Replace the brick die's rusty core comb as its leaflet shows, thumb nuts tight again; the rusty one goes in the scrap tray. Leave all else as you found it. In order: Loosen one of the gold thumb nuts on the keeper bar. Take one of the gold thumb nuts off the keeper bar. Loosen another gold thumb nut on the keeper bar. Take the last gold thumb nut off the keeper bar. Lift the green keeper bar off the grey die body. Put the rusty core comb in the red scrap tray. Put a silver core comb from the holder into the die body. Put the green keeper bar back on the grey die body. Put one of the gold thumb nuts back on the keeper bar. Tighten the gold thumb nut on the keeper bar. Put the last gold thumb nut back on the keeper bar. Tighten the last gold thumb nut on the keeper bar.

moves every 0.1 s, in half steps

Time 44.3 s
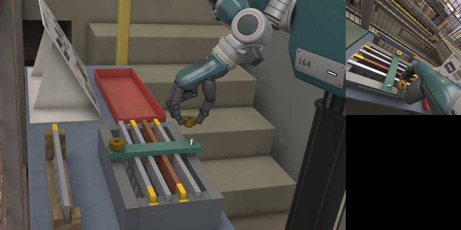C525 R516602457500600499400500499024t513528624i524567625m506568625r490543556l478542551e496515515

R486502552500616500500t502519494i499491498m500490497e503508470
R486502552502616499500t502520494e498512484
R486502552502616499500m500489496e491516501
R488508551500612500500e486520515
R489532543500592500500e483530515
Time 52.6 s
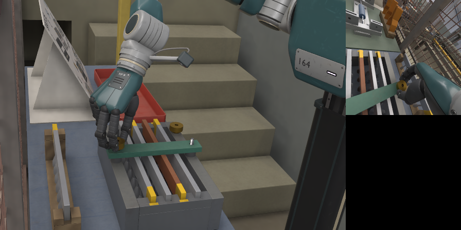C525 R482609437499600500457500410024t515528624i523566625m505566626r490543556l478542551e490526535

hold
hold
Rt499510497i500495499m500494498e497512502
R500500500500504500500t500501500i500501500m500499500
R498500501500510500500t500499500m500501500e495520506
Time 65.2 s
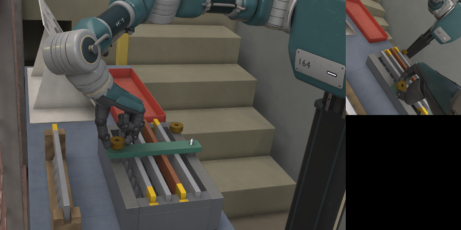C525 R481608437501600499568500573024t515526625i523565625m506566625r490541558l478541552e496546490

R503500500501378504500e517468475
R503500500501378504500
R503500500501378504500r499501499
R502500499502378503500
R502500499501378502500
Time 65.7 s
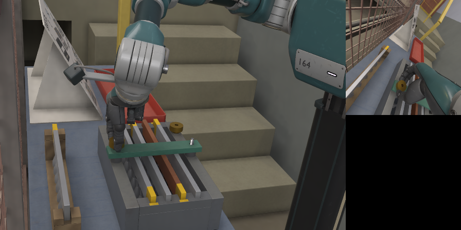C525 R481608437500600500464500593024t516527624i523566625m506566624r490542556l478542551e497536491

R502500499500378503500e486456555
R503500500500380503500
R503500500500380503500
R503500500500380500500
R504500499500380500500e480486599
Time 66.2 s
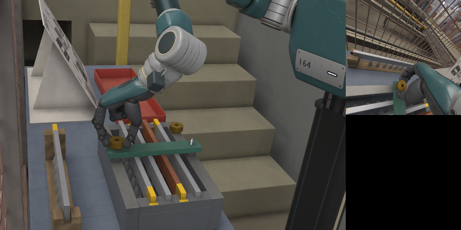C525 R481608437500600500402500519024t516527624i523566626m506566624r490542556l478542551e492527510

R504500499500380500500
R504498499498382501500
R503498500498396501500
R501500502498412501500e501498559
R501500502500424500500t500521493r500501499
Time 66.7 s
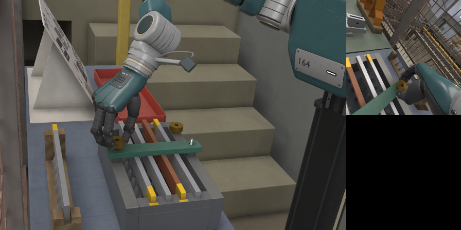C525 R481608437499600501434500425024t516527624i523566626m506566625r490542556l478542551e490527532

R501498502497452500500e504492519
hold
hold
hold
R502498499500500500500
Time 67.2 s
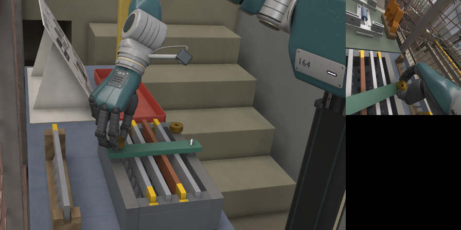C525 R481608437500600500457500410024t515527624i523566626m506567625r490543556l478542551e490525535

Rt500517495i499491497m500493498
Rt500507498i500497499m500497499
R502498499500504500500t500499500i500501500m500501500e496514505
R500500500500510500500t500499500i500501500m500501500e493524508
R501500502500520500500t500499500i500502500m500502500e494520505
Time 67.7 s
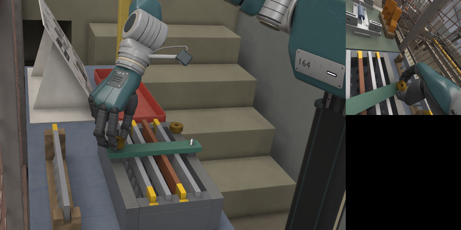C525 R481608437500600500453500412028t515525624i524568626m506568625r490543556l478542551e490528536

R502500503500550500500t500499500i500503500m500503500e488540494
R504500502502584499500t500496500i499504500m500504500e486546471
R503500500500606500500i499504500m500502500
R506500498500614500500r500500501
R506498498500618500500t500499500i500501500r500499502l500500503
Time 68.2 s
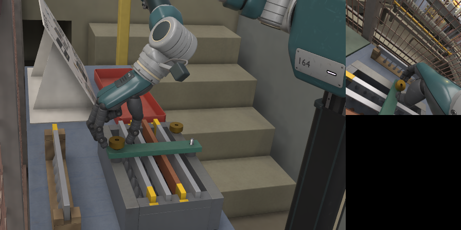C525 R481608438501600499403500477036t515521624i523573626m506571625r490543556l478542551e488534524

R507500500503620500500m500501500r500498506l501498505e519496387
R506500501503622500500r500499504l500499503
R506498498502622499500r500499506l501498505e527510401
R507500500502620499500r500499505e533498409
R506500498502620499500e537492416
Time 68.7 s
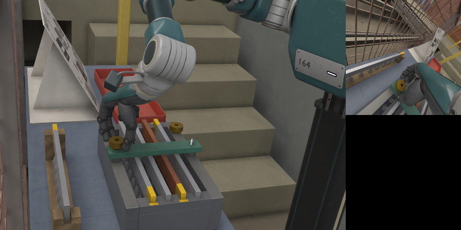C525 R481608438500600500437500578037t515521624i523573626m506572625r490540564l479539558e494535498

R505496496502620499500r500500502l500500502
R503498498500620500500r500500501l500500501
R502500499499620498500
R502500499499618498500
R503498498499618498500
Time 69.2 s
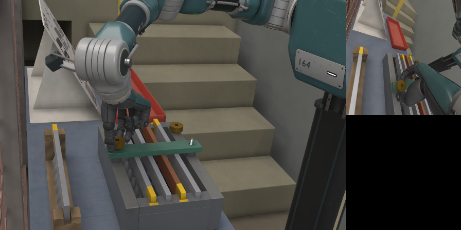C525 R481608437500600500542501591037t515521624i523573626m506572625r490540566l479539559e498542488

R503498500500620500500
R501500502500620500500e477516539
R498500501499618498500
R500498500499618498500
R500498500500620500500
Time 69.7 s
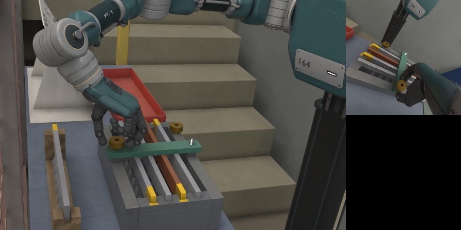C525 R481608437500600501600500502037t515521624i523573626m506572625r490540566l479539559e491546501

R501498502498620501500
R503498500497620500500
R503496500497618500500
R506498501497614502500
R507498500497590502500
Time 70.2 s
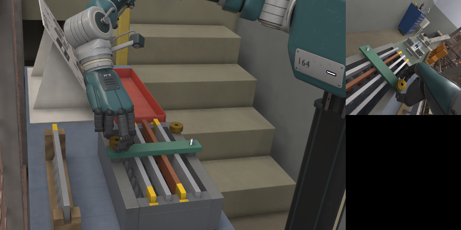C525 R481609437500600502557501418037t515521624i523573626m506572625r490540566l479539559e486540530

R507496500496544501500
R504498499497512500500
hold
hold
Rt500505500i501494500m500496500
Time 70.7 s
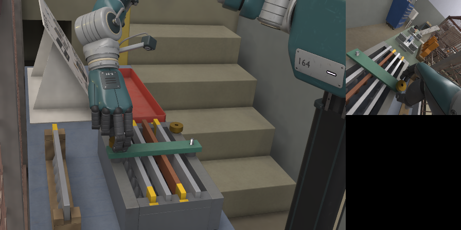C525 R481608437500600500539500408037t515521624i523573626m506572625r490540566l479539559e487537535

R504498499500498503500
Ri500494500m500496500
Rt500504500i500494499m500496500
Rt500499500i500498499m500496500
R503500500500498500500m500496501
R504500502500492500500t500505499i499497499m500499499
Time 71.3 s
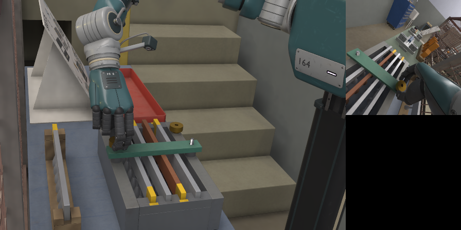C525 R481608437499600500541500409028t515524625i524567625m506566626r490540566l479539559e487537534

R504500502500480500500t501513497i499493499m500496498r500501498l500500498
R504500502501444502500t501518496i498490498m500493497r500500497l501500497
R504500502501406502500t501514496i499491498
R504500502503386500500r500500497l501501497
R502500503503382500500t501514496i499490497m500492497r500500497
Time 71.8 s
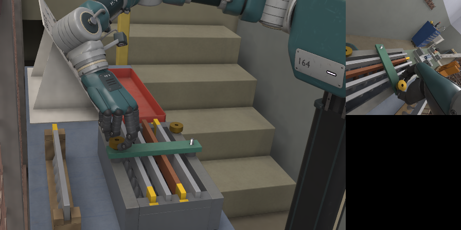C525 R481608437499600500586501449024t515527624i524566626m506567625r490540563l479539556e486545521

R502500503501380502500t502516496i498489497m500491497l500500498
R502500503501378502500t502518495i498489497r500500497l500500498
R502500503501378502500t502520494i498489497m500490496l500500498
R502500503502380503500r500501497l500501498
R502500503502380503500t503520494m500491497l500501498e535484425
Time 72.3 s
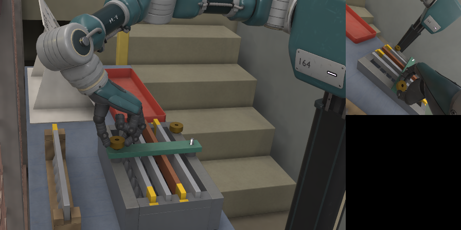C525 R481608437500600499584501555024t514527624i524565625m506566625r490540559l479540553e494547494

R501500502502380503500
R503500500502378503500t503521494m500492497r500501499
R503500500501378502500t503519494i499491497m500493497l500501499
R502500499501380502500t502521494i498490497r499501499
R502500499501380502500r499501499
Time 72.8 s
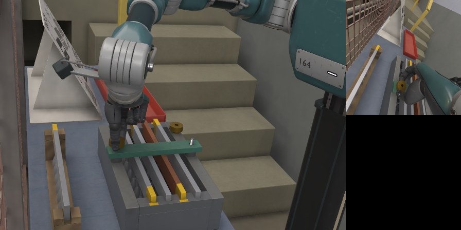C525 R481608437500600499498500600024t515526624i524564625m506565625r490542557l478541551e497539490

R502500499501380502500i498490497
R502500499501380502500r500501499e488454551
R502500499500380500500
R503500498500382500500
R504498499501382502500
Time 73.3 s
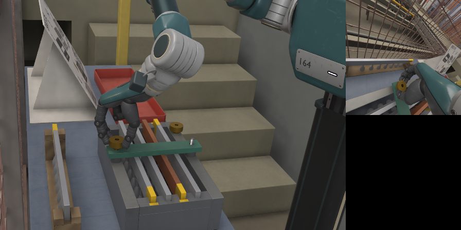C525 R481608437500600500405500532024t515526624i524565625m506565624r490543556l478542551e493528505

R504498499500380503500
R504500499500380500500
R504498499500382500500e488506603
R503498500498394501500
R503498500498410501500e500500564
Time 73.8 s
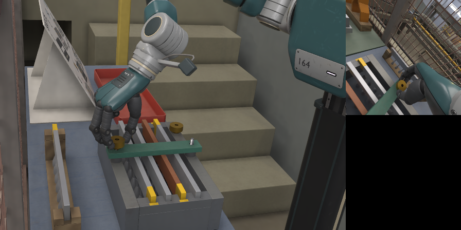C525 R481608437499600501427500432024t515527624i524565625m506566625r490543556l478542551e489528531

R501500502500422500500e504490539
R500498500499450498500
R500498500
hold
Ri498487496
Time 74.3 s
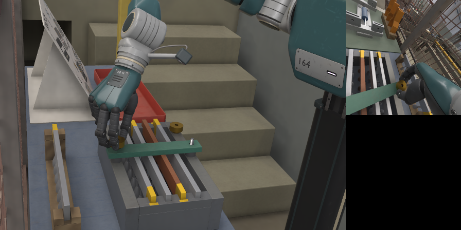C525 R481608437500600500458500409024t516527624i524566625m506566625r490543556l478542551e490527536

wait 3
R502498499
hold
hold
Rt500511497i499493498m500496499
R502498499500502503500t500501500i500499500m500499500e497512502
R500498500500510503500t500499500i500501500m500501500e495522506
R498498501500524500500t500499500i500502500m500502500
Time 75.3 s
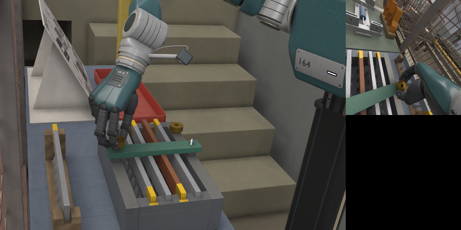C525 R481608437499600500455499411026t516525625i524566626m506567625r490543556l478542551e489529536

R501500502500554497500t500499500i500502500m500503500e489542491
R504500502502584499500t500498500i500502500m500503500e486546468
R504502502500606500500t500497500i500504500m500503500
R506500498498614501500
R506500498500618500500r500499501l500499501
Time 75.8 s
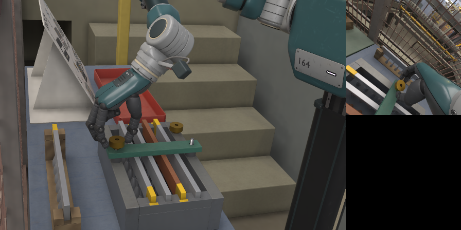C525 R481608437500600499405500468034t515522625i524571626m506571625r490543556l478542551e487535524

R507500500502618499500m500501500r500499502e519492390
R507500500502618499500r500498506l501498505
R507498500503618500500r500499505l501499504e528502400
R507502500503620498500l501498504e536490404
R506498498502620499500r500500502l501498503e534498418
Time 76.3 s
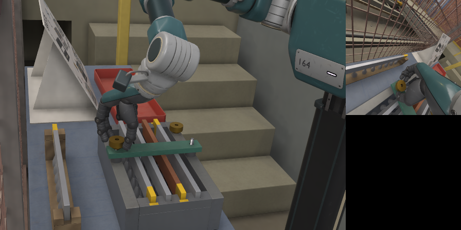C525 R481608437500600499428500570036t515521625i524572626m506572625r490541561l479540556e494534498

R505496496500618500500r500500502
R504500499502618499500r500500502l500500502
R502500499500618497500r500500502
R502500499499618498500r500500502
R503498500500616500500r500500502l500500501
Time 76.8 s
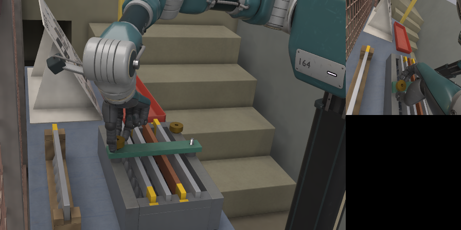C525 R481608437500600500530501595036t515521625i524572626m506572625r490541564l478539558e497543488

R503498500500616500500l500500501
R502500499500618500500e482518536
R500500500499618498500
R500498500499618498500
R501498502500618500500
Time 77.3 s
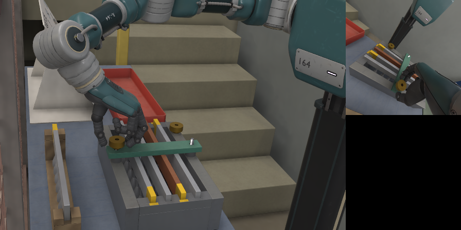C525 R481608437500600500599500517036t515521625i524572626m506572625r490541566l478539559e491547500

R501498502498618501500
R502496503497616500500
R504496502497582500500
R506498501497536500500
hold
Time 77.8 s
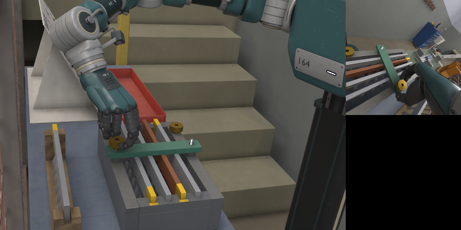C525 R481608437500600500580500440036t515521625i524572626m506572625r490541566l478539559e486545524

hold
hold
hold
hold
R504498502
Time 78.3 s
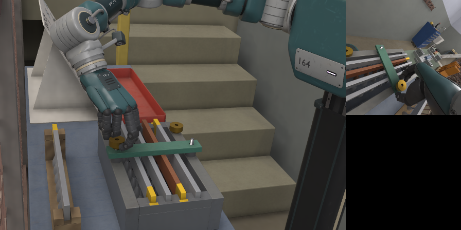C525 R481608437500600500580500440036t515521625i524572626m506572625r490541566l478539559e486545524

hold
hold
hold
Rt500504500i499495500m500497500
Rt500506500i499494500m500496500
Ri500494500m500496500
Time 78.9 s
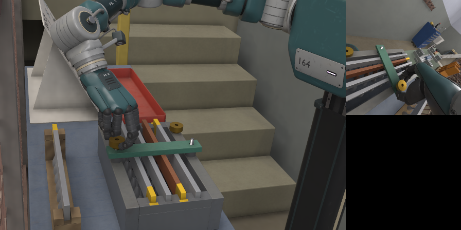C525 R481608437500600500580500440029t515525625i524568626m506569625r490541566l478539559e486545524

Rt500505500i500499500m500495500
Rt500501500i500498500m500499500
R503500500501498502500t500509498i499494499m500497499r500500499l501501499
R503500500501492502500t501516495i499490497m500493497r500500497l501501497
R504500502500480500500
R504500502500444500500t501515496i499490498m500492498r500500497
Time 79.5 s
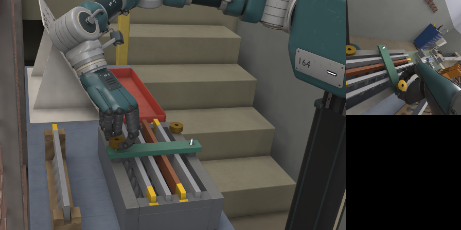C525 R481608437500600500584500446024t515528624i524566625m506568625r490541563l479540557e486546522

R504500502501406502500m500492498r500500497l501500498
R503500500501386502500l501500498
R504500502501384502500t502517495i498491497m500491497r500500497l500500498
R504500502501384502500t502520494i498490497m500491497r500500497l500500498
R504502502501384502500t503522493i498489496m500490496l500500498
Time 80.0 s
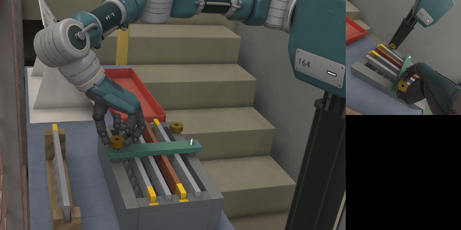C525 R481608437500600499592500540024t515527624i524565625m506567625r490541560l479540554e492548497

R503500500502384503500t503523493i498490497r500501497l500501498
R503500500502382503500e529466454
R503500500502382503500t501523493m500492497l500501499e521452475
R503500500502384503500
R503500500501384502500i499490497r499501499l500501499
